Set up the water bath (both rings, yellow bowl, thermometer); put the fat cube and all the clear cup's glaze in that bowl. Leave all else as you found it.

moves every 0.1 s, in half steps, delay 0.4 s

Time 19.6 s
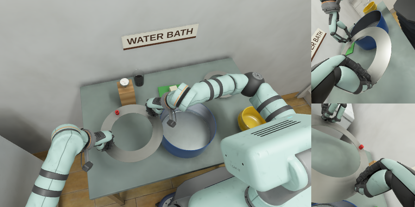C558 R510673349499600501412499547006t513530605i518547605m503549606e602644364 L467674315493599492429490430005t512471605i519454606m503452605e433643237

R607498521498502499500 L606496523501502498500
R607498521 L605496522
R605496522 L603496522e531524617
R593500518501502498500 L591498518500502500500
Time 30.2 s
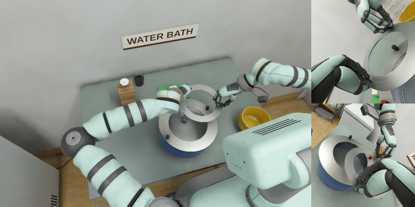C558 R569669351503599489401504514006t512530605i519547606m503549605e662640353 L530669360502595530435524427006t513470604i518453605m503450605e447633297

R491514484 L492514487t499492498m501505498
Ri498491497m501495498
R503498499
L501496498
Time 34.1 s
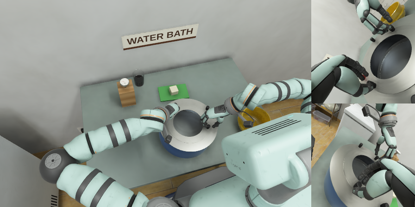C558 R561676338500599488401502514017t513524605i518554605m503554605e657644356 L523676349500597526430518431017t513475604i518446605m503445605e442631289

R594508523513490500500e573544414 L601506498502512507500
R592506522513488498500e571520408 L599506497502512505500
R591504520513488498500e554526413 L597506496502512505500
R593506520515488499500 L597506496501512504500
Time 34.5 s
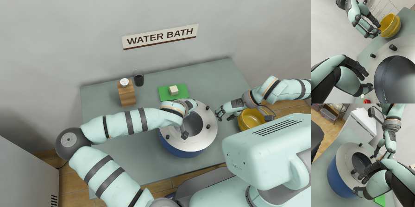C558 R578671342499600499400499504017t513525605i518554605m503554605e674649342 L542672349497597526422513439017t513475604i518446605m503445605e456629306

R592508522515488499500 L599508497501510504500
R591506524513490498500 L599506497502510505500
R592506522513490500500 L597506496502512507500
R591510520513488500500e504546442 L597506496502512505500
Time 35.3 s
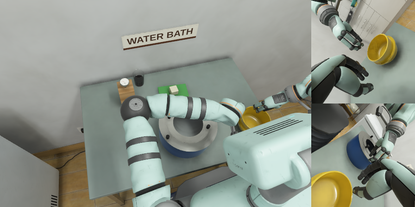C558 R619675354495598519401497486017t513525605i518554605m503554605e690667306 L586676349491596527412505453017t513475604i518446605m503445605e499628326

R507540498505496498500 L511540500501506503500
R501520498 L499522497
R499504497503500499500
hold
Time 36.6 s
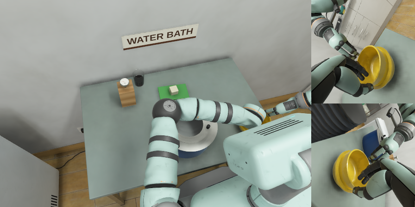C558 R632689357492595530403500475017t513525605i518554605m503554605e686680296 L604689349489595529407500464017t513475604i518446605m503445605e513636327

R499506497 L499508496
R499524497e483526494 L499526496
R499534497t500505500i500496500m500495500 L499536496t500496500i500503500m500505500
R497534497 L498538495500502500500
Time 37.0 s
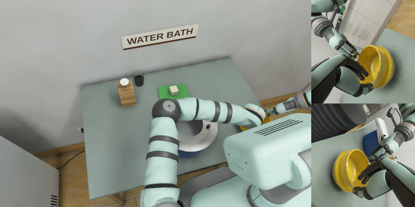C558 R632689358492595530403500475017t513525605i518554605m503554605e686680296 L603689349489595529407500464017t513475604i518446605m503445605e513636327

R497526497t500505500i500496500m500495500 L498528495t500496500i500503500m500505500
Rt500505500i500496500m500495500 L499510497t500496500i500503500m500505500
Rt500505500i500496500m500495500 Lt500496500i500503500m500503500
Rt500505500i500496500m501500500 Lt500496500i500504500m500500499
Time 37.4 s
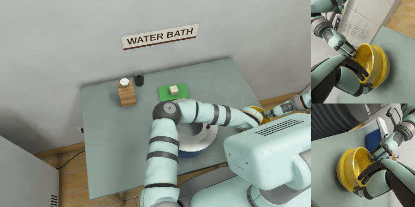C558 R632696358492595530403500475011t513528605i518552605m503551605e683686293 L604696348489595529407500464012t513473604i518448605m503449605e514641327

Rt500505500i500496500m500501499 Lt500496500i500504500m500499499
Rt500502499i500499500m500498499 Lt500496500i500504500
Rt500508497i499495498m500494498 Li500499500
Rt501514494i499491496m500492497 Lt500494497i499504498m500502499
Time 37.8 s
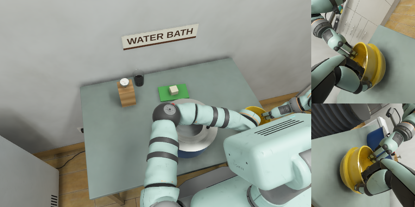C558 R632698357492595530403500475003t513532605i518547605m503548606e682687293 L604698348489595529406500465005t513469604i518451605m503451606e514642327

Rt502519491i499488494m501491496 Lt501488495i499509496m500505498
Ri499489495m501492497 Lt502484492i499513494m501507497
Li499512495
R495484496 L493484495t502485493
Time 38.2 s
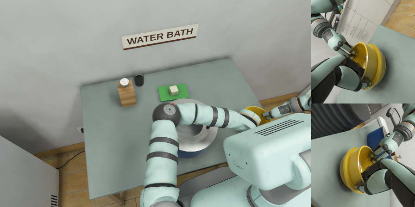C558 R632698358492595530403500475000t513534604i517546605m503547605e682687293 L604698348489595529406500465002t513466604i518452605m503451605e514642327

R487462495t502518492 L485462495m500505498
R476436496 L475438493
R468414495e524450547 L467414492
R464402494e523438555 L462402493500498500500
R462398493502498501500e520428558 L460398492
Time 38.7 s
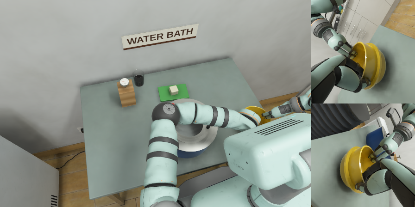C558 R631694357492595530403500475000t513534604i516546605m504547606e684684294 L602695348489595529406500465000t513465603i517453605m504452604e512640327

R454400492e515422560 L455402490
R444408491e504418565 L445410489
R427426489e495422566 L426430486500498500500
R409452487500498500500e486426569 L409454487
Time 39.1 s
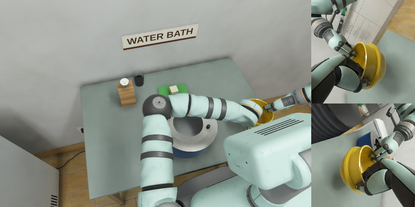C558 R623675356492595531403500475000t513534604i516546605m504547606e689671306 L595675347489595529407500464000t513465603i517453605m504451605e504626327

R397474487e477426570 L399476485499498502500
R393488485499498502500e467422569 L393492483499496502500
R395494486501498503500e454436575 L393496483
R397494487501498503500e434472591 L396498482
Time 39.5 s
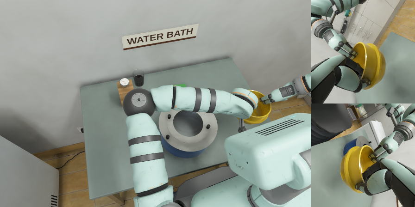C558 R608660354493595530403501474000t513534604i516546605m504547606e688652321 L579660345489595530407501463000t513465603i517453605m504451605e488616322

R395494486e413504603 L395498484499498502500
R393494485501498503500t502517493m500491495 L393498483499496502500t501487495m500506497
R393496485501496503500 L393498483
R395496484 L398496483
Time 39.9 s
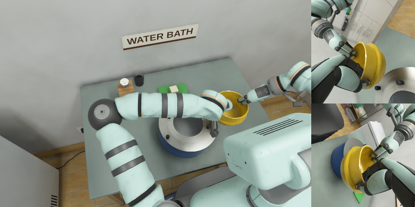C558 R585659352492595530404501473000t513535604i516546605m504547606e678639338 L556659342489595530407501462000t513464603i517453605m504451605e466618312

R416502485 L416504485499498502500
R446516489 L446518489
R476518496 L477518494
R496508501 L496508499
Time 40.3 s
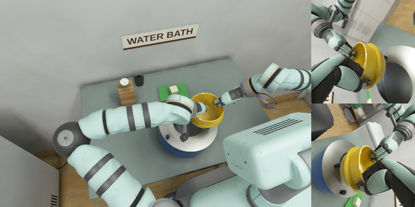C558 R561659349491595530404500471000t513535604i516546605m504547606e654641358 L533659339488595530408501461000t513465603i517453605m504451605e447621294

R503500499
hold
L501496498
R500506500 L501506498
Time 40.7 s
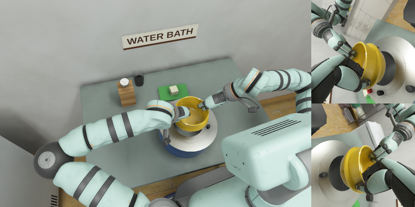C558 R553662348491595530404500471000t513535604i516546605m504547606e646644361 L525663337487595529408500460000t513464604i517453605m504451605e442623287

R502524501 L503524499
R504538501e504540495 L504538499
R504546501502500501500 L504544499
R504544499 L504544499
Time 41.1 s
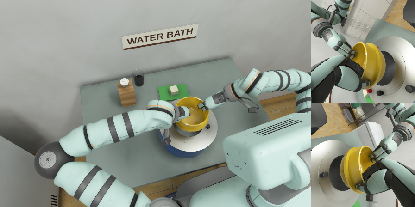C558 R553663348490595530404500471000t513535604i516546605m504547605e646644361 L525664337487595529408500460000t513465604i517453605m504451605e442624287

R503536497 L503536499
R503530497 L503530497502500501500
R503526499 L503526497
R502518501t501509497i500494498m500495498 L503518499t501493498i500506498m500503499
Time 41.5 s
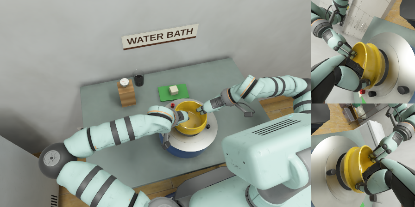C558 R554673349490595530404499470000t513535604i516546605m504547606e647653360 L526673338487595529408500460000t513465604i517453605m504451605e442630288

Rt500499500i500499500m500499500 L502508501t500501500i500501500m500501500
R501500498i500501500m500501500 Li500499500m500499500
Rt500499500i500501500m500502500 Lt500501500i500498500m500498500
Rt500498500i500502500 Lt500502500i500498500m500498500
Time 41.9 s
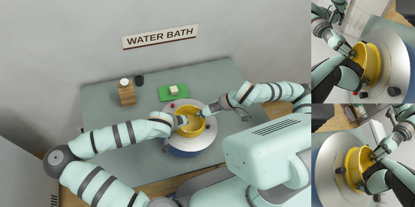C558 R554679349490595530405499470000t513535604i516546605m504547606e648657358 L526679338487595530408500460000t513465604i517453605m503451605e442635289

Rt500498500i500503500m500503500 Lt500503500i500497500m500497500
Rt500496500i500504500m500503500 L501498498
Rt500496500i500502500 Lt500504500i500499500m500499500
Rt500496500i501501500m500501499 Lt500504500m500501500
Rm499500499
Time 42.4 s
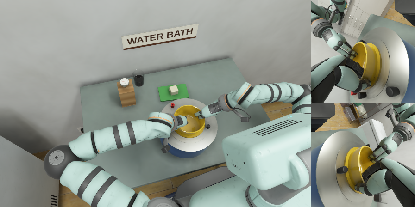C558 R554679349490595531404500470005t513532604i516549605m504550606e648658358 L526680338487595530408500460005t512467604i517450605m503449605e442635289

Li500499500
Lt500501500
hold
hold
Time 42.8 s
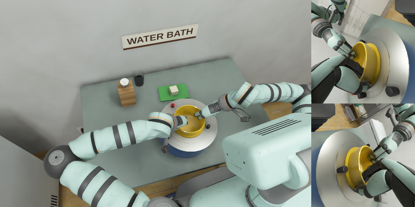C558 R554679349490595531404500470012t512528604i517551605m504552605e648658358 L526680338487595530408500460011t512471604i517449605m503448605e442635289

hold
Lm500499500
R503498499 L503498497
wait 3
R501480498t500498500i500503500m500502500 L500476500499496497500t500503500i500498500m500498500
R499462502498500499500t500497500m500503500 L497452503497490497500t500505500i500496500m500497500
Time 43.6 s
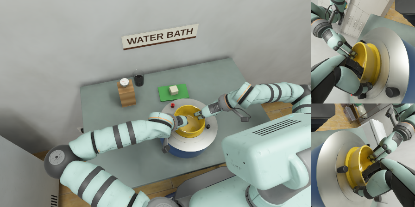C558 R554680349490595531404500470013t512527604i517551605m503552605e648658358 L526680338487595530408500460013t512473604i517448605m503447605e442635289

R493450513494498498500t500492500i500508500m500508500 L484434515496484494500t500510500i500491500m500491500
R486448527491498497500t500487500i500512500m500512500 L468428529494482494500t501513500i500487500m500487500
R477468547490500499500t500484500i500516500m500516500e473492511 L452442545492480493500t501516500i500484500m500484500
R469496563490500499500t500487500i500513500m500513500e467514509 L437460558493478491500
R467516569491500497500e463520508 L430472564494480492500
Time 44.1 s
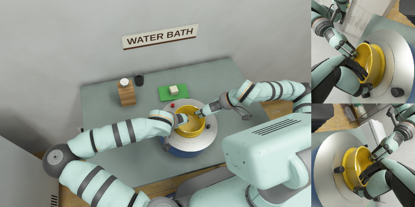C558 R554675350491595529405500470017t512525604i517554605m503554605e647652360 L525673339487595528411501455019t512476604i517445605m503445605e442629288

R468522567491500497500e461522507 L430476566496480494500
R468524565492500499500 L430478564494480494500
R468526565492500499500 L432478565494480494500
R470528568492500497500 L432478565496480494500
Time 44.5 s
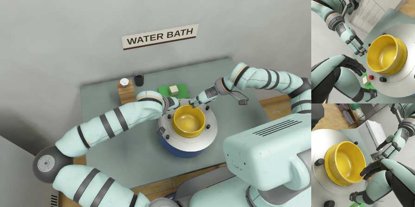C558 R549670361492597521405499470050t512509605i517571605m503571605e640652362 L513662350490597520419503442051t513492604i517429605m503429605e441625284

R470528568492500497500 L430478564496480494500
R468526567492500499500 L430478564494480494500
R468528567494500500500 L432480565494480494500
R469532563494500498500 L432490565496478494500
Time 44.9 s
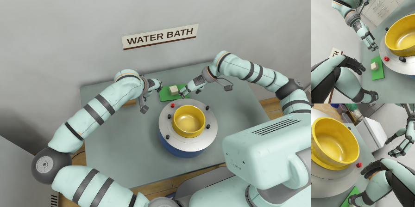C558 R541676376494599513405499469054t512506605i518572605m503573605e631656364 L498658365493599513429504430053t513494604i517428605m503428605e441625285

R473538558492500497500 L435508562495476496500
R481548542492500497500 L450538546493478495500
R489554526494500498500 L468562529495482496500
R495546513 L486560514499488497500
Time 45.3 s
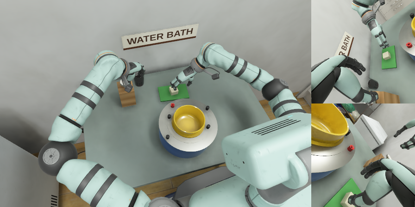C558 R534683391495600506405498469054t512506605i518572605m503573605e617657364 L482654379497600507440504420054t513494604i517428605m503428605e445626292

R499530502500502500500 L499544502498492499500
R503514497 L503522497500496500500
R503502497500500500500
hold
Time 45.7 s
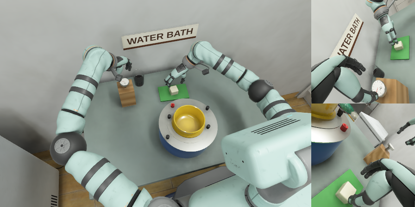C558 R530694400497600499405497468054t512506605i518572605m503573605e607659363 L472664389501600502453502412054t513494604i517428605m503428605e447632296

hold
L503510499
L503524499t500495500i500503500m500503500
L503528499t500493500i500505500m500505500
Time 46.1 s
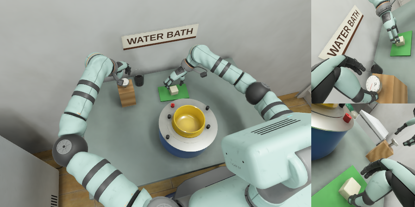C558 R530698400497600499405497469054t512506605i518572605m503573605e607660362 L472669389501600502455503411054t513494604i517428605m503428605e447633296

L503524499499502502500i500505500
L503512499t500495500i500505500m500505500
L503502499500500500500t499496500i500505500m500505500
Li500505500
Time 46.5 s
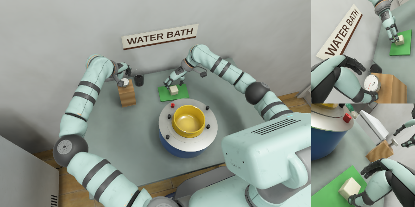C558 R530698400497600499405497469054t512506605i518572605m503573605e607660362 L472673389501600502455502411050t513492604i517429605m503429605e447636296

Lt500501500i500505500m500504500
Li501500500m500504500
Li500499500m500505500
Lt500496500i500502500m500499500
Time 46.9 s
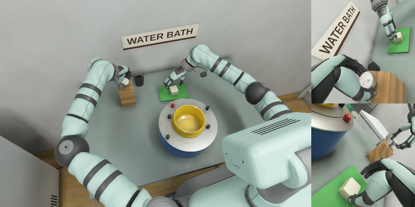C558 R530698400497600499405497469054t512506605i518572605m503573605e607660362 L472676389501600502454502411038t513486604i517435605m503435605e447637297

Lt500490499i500506499m500500499
L501492496t500486498i500509498m500502499
L501472498t500490499i500507499e505484504
L503446499
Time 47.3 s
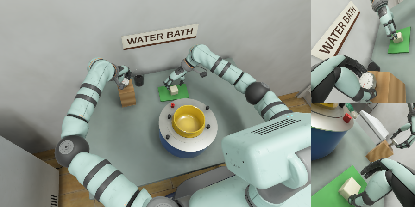C558 R530698400497600499405497469054t512506605i518572605m503573605e607660362 L472676389501600502454502411038t513488604i518436605m503439605e447637297

L503424497
L503412497
L501408498
L503408499
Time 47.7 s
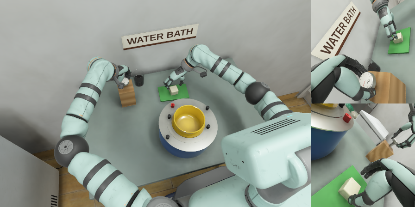C558 R530698400498600499405497469054t512506605i518572605m503573605e607660362 L472672389501600502454502411035t512486604i518438605m503438605e447633297

L503408497t501489498i499507498m500504499
L508412494t501488498i499508498
L538432488500506500500t501486498i499509498m500505499
L572456481500512500500
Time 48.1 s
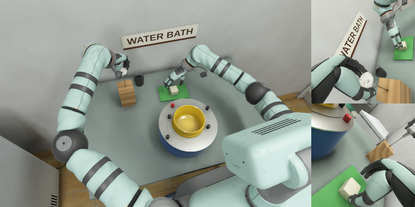C558 R530698400497600499405497469054t512506605i518572605m503573605e607660362 L472653389501600502454502411035t512486604i518438605m503438605e450624298

L592478475500516500500e511486506
L601490472500518500500e512486508
L606496472500518500500
L606496472500520500500
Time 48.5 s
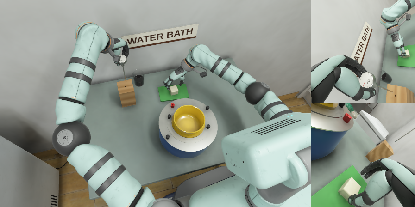C558 R530698400498600499405497469054t512506605i518572605m503573605e607660362 L478637388501600502452502412035t512485604i518438605m503438605e453617300

L604498471500520500500
L606496470501518498500
L604496469501518498500
L593498465498520499500
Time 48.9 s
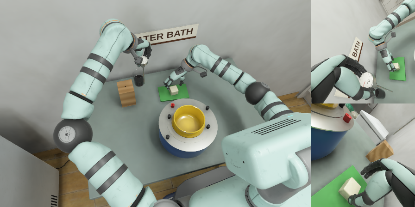C558 R530698400497600499405497469054t512506605i518572605m503573605e607660362 L500636382501600502440502420035t512485604i517438605m503438605e455615301

L561504454498520499500
L524508445501516498500t501489498i500507499m501503499
L493510447501512498500t501487498i500508499m501504499
L479510458500508500500i500509498
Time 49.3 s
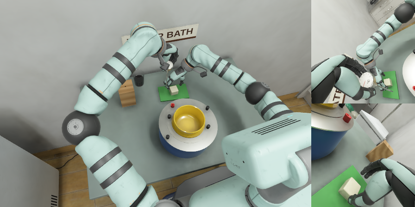C558 R530698400497600499405497469054t512506605i518572605m503573605e607660362 L523636376501600502429502429035t512485604i517438605m503438605e461613306

L483504475
L494500492498502499500t501489498i499508499m500504499
Lt501491498i499506499m500503499
hold
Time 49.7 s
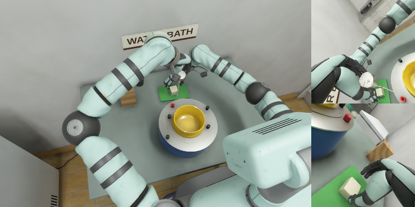C558 R530698400497600499405497469054t512506605i518572605m503573605e607660362 L527638365501600502422502438035t513485604i518438605m504438605e456615302

L501498498
L501508496499500502500t500490499i500506499
L501520498
L501524498501500503500
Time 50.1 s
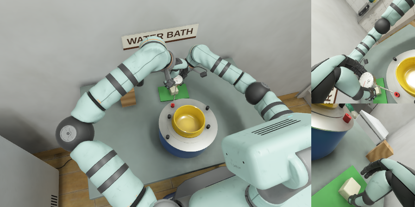C558 R530698400497600499405497469054t512506605i518572605m503573605e607660362 L525639364502600501421502439035t513486604i517438605m503438605e455616301

L501522498
L501522498
L501524496
L501536496
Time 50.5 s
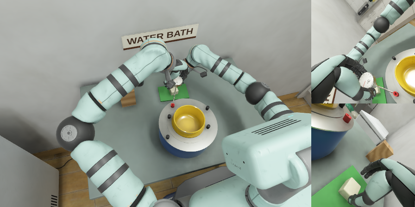C558 R530698400497600499405497469054t512506605i518572605m503573605e607660362 L525642364501600501421501439035t513486604i518438605m503438605e455617302

L501548498
L501556498e495528502
L501560498
L501562498
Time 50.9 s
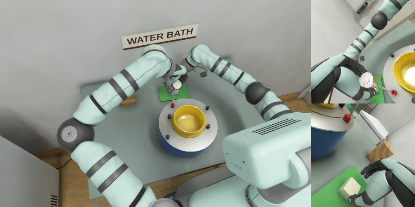C558 R530698400497600499405497469054t512506605i518572605m503573605e607660362 L525648364500600501421501439035t512486604i518438605m503438605e453621302

L501562496
L501554496
L501540498t501493499i500504499m500502500
L501524498t500498500i500502500m500501500
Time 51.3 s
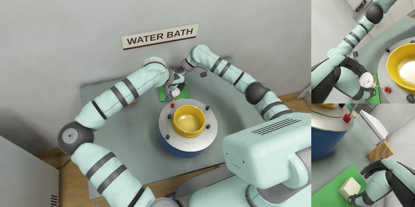C558 R530698400497600499405497469054t512506605i518572605m503573605e607660362 L525662364500600501421501439035t512486604i518438605m503438605e452628302

L501510498t500501500i500499500m500499500
Lt500501500i500499500m500499500
Lt500502500i500498500m500498500
Lt500502500i500498500m500497500
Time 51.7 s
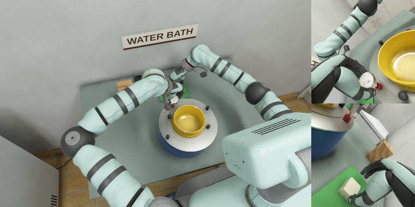C558 R530698400497600499405497469054t512506605i518572605m503573605e607660362 L525673364500600501421501439036t513486604i518438605m503438605e451634302

Lt500505500i500494500m500494500
Lt500507500i500491500m500491500
hold
hold
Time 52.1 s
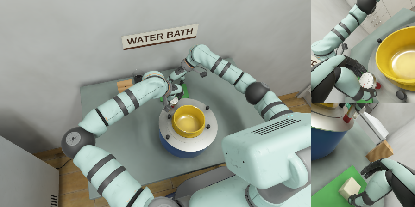C558 R530698400497600499405497469054t512506605i518572605m503573605e607660362 L525674364500600501421501439040t512488605i518436605m503436605e451634302

L501498496
R501506496 L499488496
R501524496500502500500 L496466494500498500500
R501534498t500505500i500495500m500495500 L479452486500496500500
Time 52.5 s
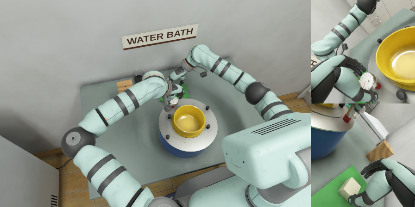C558 R530698400497600499405497469054t512506605i518572605m503573605e607660362 L525674364500600501421501439054t512494605i518428605m503427605e451634302

R503536499502502501500 L449456471500494500500
R501528496i500495500m500495500 L426468459500494500500
R499512496500502500500t500504500i500495500m500495500 L413482452498494499500
Rt500504500i500495500m500495500 L407490450497494501500
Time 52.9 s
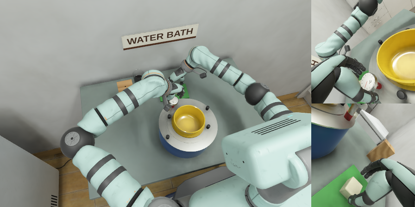C558 R530701400497600499405497470053t512506605i518572605m503572605e606663362 L524669363500600501422501438056t512495605i518427605m503427605e450630299

Rt500504500i500495500m500495500 L407492452497494501500
Rt500504500i500495500m500495500 L409492453498494499500
Rt500504500i500495500m500495500 L411492451500494500500
Rt500505500i500495500m500495500 L411492451499494502500
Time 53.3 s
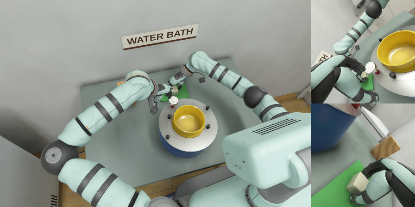C558 R530707400497600499404497471041t512512605i517565605m503566605e606665361 L507664354501600501425501434056t512495605i518427605m503427605e440628282

Rt500501500i500494500m500495500 L413492452497494501500
Ri500493500m500494500 L425498461497494501500
Ri500493499m500494499 L450508474497494501500
R504498499t500502499i500492499m500493499 L474512484
